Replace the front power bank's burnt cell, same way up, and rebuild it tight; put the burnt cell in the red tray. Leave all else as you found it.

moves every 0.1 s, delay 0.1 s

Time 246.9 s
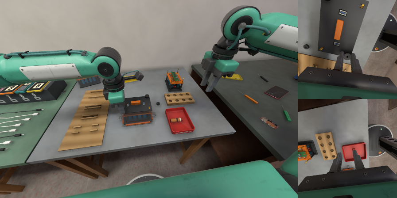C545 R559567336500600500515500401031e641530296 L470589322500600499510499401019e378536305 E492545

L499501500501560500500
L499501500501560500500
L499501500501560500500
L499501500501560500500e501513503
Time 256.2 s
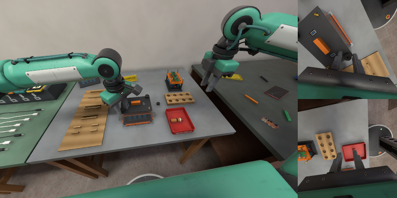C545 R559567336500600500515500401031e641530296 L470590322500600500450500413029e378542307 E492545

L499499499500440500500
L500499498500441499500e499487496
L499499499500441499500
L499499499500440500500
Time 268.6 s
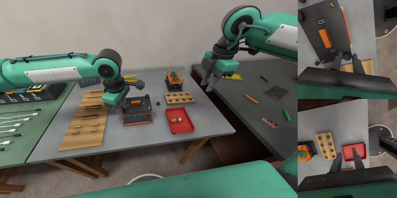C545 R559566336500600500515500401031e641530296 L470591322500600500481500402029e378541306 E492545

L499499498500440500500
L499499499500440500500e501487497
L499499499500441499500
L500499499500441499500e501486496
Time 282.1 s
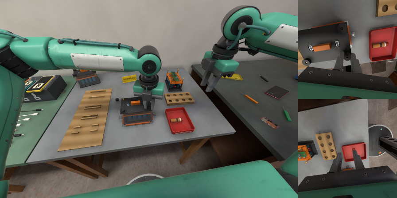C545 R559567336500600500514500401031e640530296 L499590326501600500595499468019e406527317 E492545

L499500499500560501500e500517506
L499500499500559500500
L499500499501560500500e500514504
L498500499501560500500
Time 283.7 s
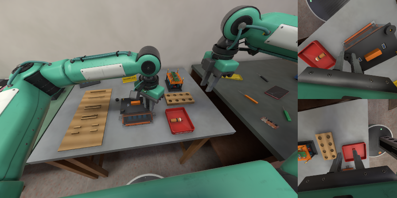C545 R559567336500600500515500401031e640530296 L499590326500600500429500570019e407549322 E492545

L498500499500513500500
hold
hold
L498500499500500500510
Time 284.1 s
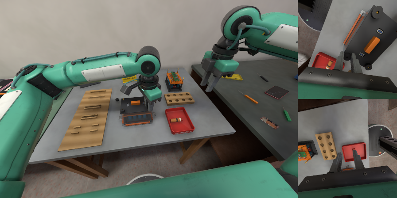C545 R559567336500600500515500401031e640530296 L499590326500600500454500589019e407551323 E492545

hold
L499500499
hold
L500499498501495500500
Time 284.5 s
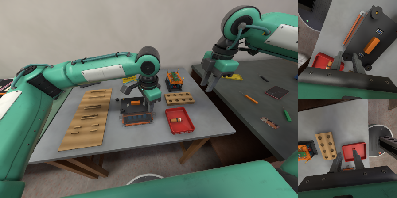C545 R559567336500600500515500401031e641530296 L499590326500600500454501589029e407551322 E492545

L500499498500475500500
L499499499500453500500e500491499
L499499499500442500500
L500499498500440500500
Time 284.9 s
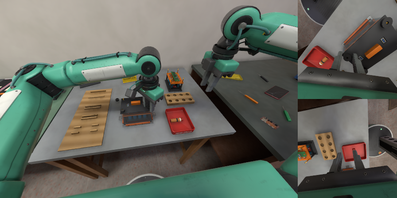C545 R559567336500600500515500401031e641530296 L499590326500600500425500566029e407550322 E492545

L500499498500440499500e499489498
L500499499500440499500
L499499499500440500500
L499499499500441500500
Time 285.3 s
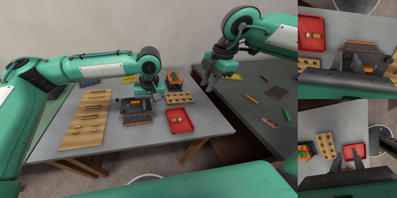C545 R559567336500600500514500401031e640530296 L499590326500600500402500482029e407545322 E492545

L500499499500440500500e499488498
L499499499500440499500
L499498500500441499500e499488497
L499499499500440500500
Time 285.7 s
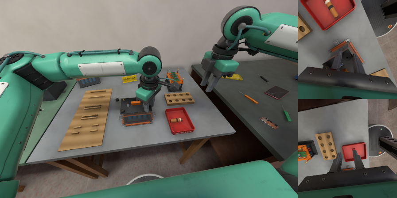C545 R559567336500600500515500401031e640530296 L499590326500600500452500412029e406540321 E492545

L500499499500440500500e500487497
L500500499500441499500
L499499499500440499500e500487496
L498499499500440500500
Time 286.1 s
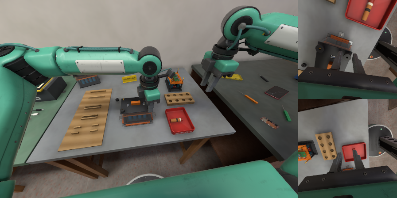C545 R559567336500600500515500401031e640530296 L499590326500600500539500408029e406534319 E492545

L499498499500441499500e501484495
L499499499500440499500
L499499499500440499500e502483494
L499499499500441499500
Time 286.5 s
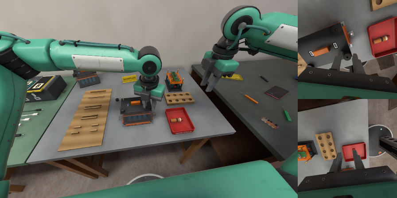C545 R559567336500600500515500401031e640530296 L499590326500600500596500474029e407527317 E492545

L499499498500440500500
L499499498500441500500e504482494
L500499499500440499500
L499499499500445499471e505482492
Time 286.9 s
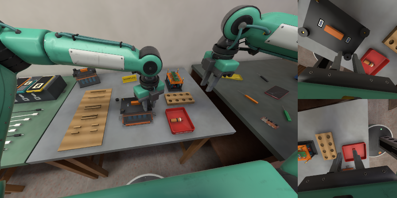C545 R559567336500600500515500401031e641530296 L499590326500600500581500559029e408519314 E492545

L499499499500465499500
L499499499500488500500
hold
L499499499500504500500
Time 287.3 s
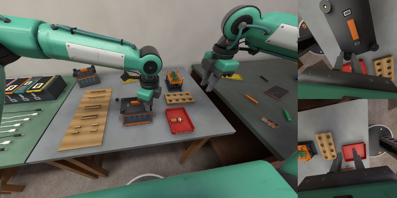C545 R559566336500600500515500401031e640530296 L499590326500600500540500592021e409514312 E492545

L499499499500525500500
L499499499500547500500
L499499499500558500500e496519508
L499499499500560500500
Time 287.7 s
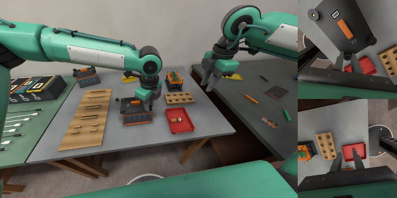C545 R559566336500600500515500401031e640530296 L499590326500600500569500572021e408518314 E492545

L499499499500560500500
L499499499500560500500e498519507
L499499499501559500500
L499499498501560500500
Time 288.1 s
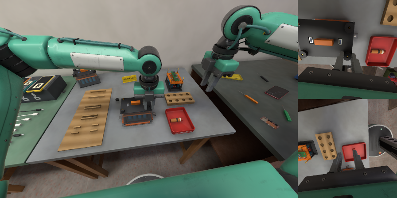C545 R559566336500600500515500401031e640530296 L499590326501600499600499490021e407526316 E492545

L499499499500560501500e499515505
L499499499500559501500
L499499499501560501500
L499499499501560500500e501515504
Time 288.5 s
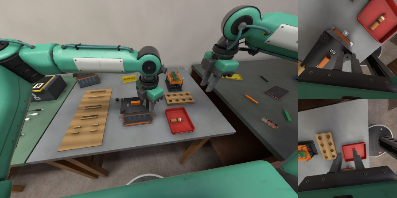C545 R559567336500600500514500401031e641530296 L499590326500600499564499423021e406533319 E492545

L499499498501559500500
L499499498501560500500
L499499499500560500500e502511503
L499499499500559500500
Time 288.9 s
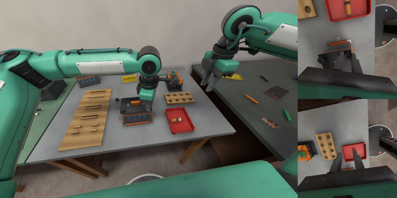C545 R559566336500600500515500401031e640530296 L499590326500600499468499405021e406540320 E492545

L499499499501560500500
L499499499501560500500
L499499499500560500500e502510502
L499499499500560500500
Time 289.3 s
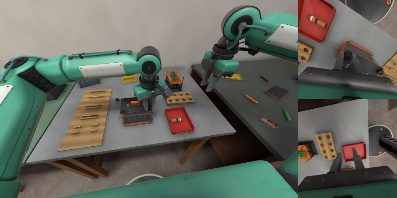C545 R559567336500600500515500401031e640530296 L499590326500600499406500465021e407545322 E492545

L499499499501560500500
L499499499501560500500e503510502
L499499499501561501500
L499499499501556501500
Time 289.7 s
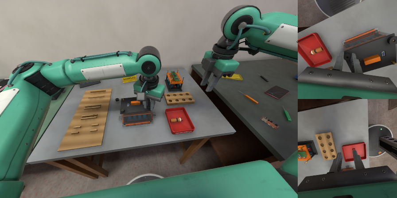C545 R559567336500600500515500401031e640530296 L499590326500600500414500552020e407549322 E492545

L499499499501534500500
L499499499500513500500
hold
hold
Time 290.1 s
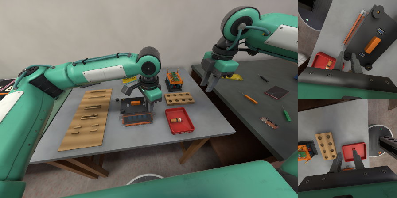C545 R559567336500600500515500401031e640530296 L499590326500600500453500588020e408552323 E492545

L499499499500500500510
L499499499500500500509
hold
L499499498
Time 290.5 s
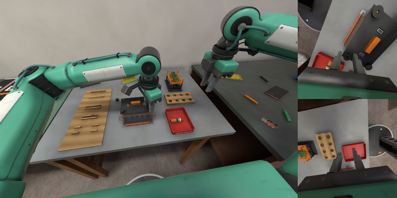C545 R559567336500600500515500401031e641530296 L499590326500600500454500589030e408552323 E492545

L499499498500496500500
L499499499500475500500e499493499
L499499499500452500500
L499499499500442500500
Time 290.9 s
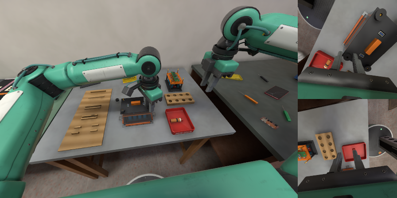C545 R559567336500600500515500401031e641530296 L499590326500600499440500580029e408551322 E492545

L500499499500440500500
L500499499500441500500e498488498
L499499498500440500500
L499499499501441500500
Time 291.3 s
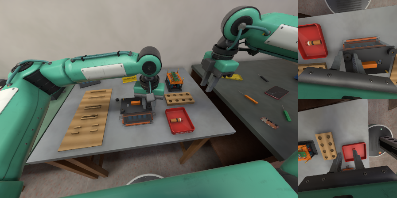C545 R559567336500600500514500401031e641530296 L499590326500600499400500505029e407546322 E492545

L499499499500440500500
L499499499500440499500e500490498
L499500499500440499500
L499499499500440500500e499487497
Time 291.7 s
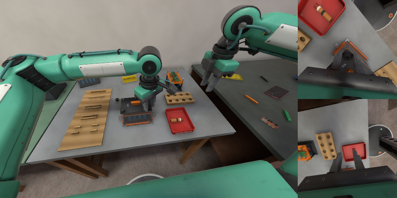C545 R559567336500600500515500401031e641530296 L499590326500600499434499425029e407542321 E492545

L499499499500441500500
L500499499500441500500
L500499499500440499500e499485496
L499499499500439499500
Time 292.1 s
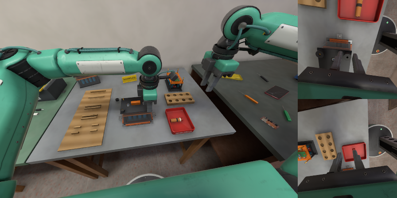C545 R559567336500600500515500401031e640530296 L499590326500600499517499401029e407537320 E492545

L499499498500441499500
L499499499500441500500e501486496
L499499499500441500500
L500499498500440499500
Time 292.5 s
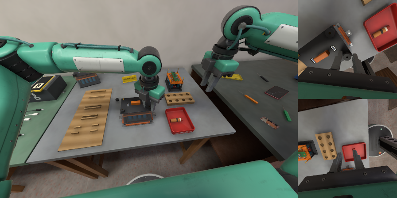C545 R559567336500600500515500401031e641530296 L499590326500600500588500452029e407530318 E492545

L499499498500441499500e502483494
L499499499500441499500
L499499499500441499500
L499499499500441500500e505481493
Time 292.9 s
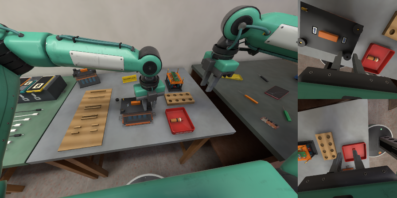C545 R559567336500600500515500401031e641530296 L499590326500600500596500529029e407522315 E492545

L499499499500445500470
L500499499500465499500
L499499499500488499500
hold
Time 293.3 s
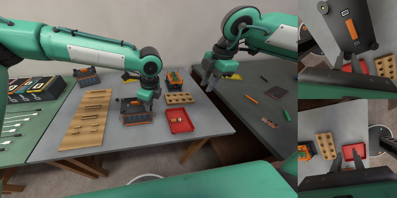C545 R559567336500600500515500401031e640530296 L499590326500600500541500591021e409515313 E492545

L499499499500504500500
L499499499500525500500
L499499499500547500500e497516507
L499499499500558500500
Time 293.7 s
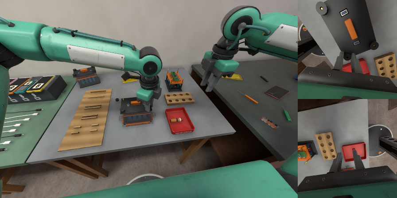C545 R559567336500600500515500401031e640530296 L499590326500600500553500585021e408517313 E492545

L499499499500560500500
L499499499500560500500e498517506
L499499499500559500500
L499499499501560500500
